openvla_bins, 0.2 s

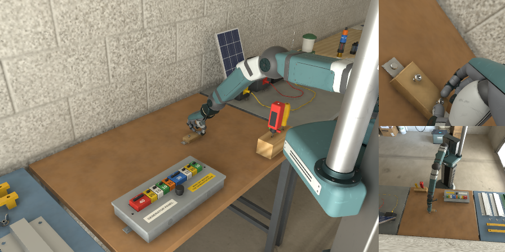R 36 32 1488, 9 80 59, -72 -36 60, 6, tips 17 32 106, 18 63 107, 6 43 74. Base. Camera 1588, 2 -86 -50

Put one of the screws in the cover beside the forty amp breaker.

128 128 128 128 128 128 4 128 128 128 128 126 128 128 128 128 128 128 128
